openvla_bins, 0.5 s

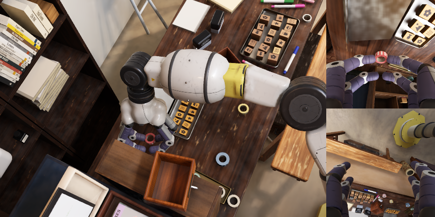R 842 -159 1130, -5 37 93, -9 92 -37, 202, tips 29 -117 235, 29 116 235, -29 116 235, -29 -116 235. L -50 137 1279, 7 75 66, 99 3 -14, 31, tips 29 29 211, 29 -27 211, -29 -18 208, -29 18 208. Camera 1279, -12 -38 -92

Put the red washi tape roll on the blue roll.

128 128 128 128 128 128 255 128 128 128 128 128 128 128 128 128 128 128 128 194 135 100 121 103 70 20 128 128 128 128 128 128 128 128 128 128 128 128
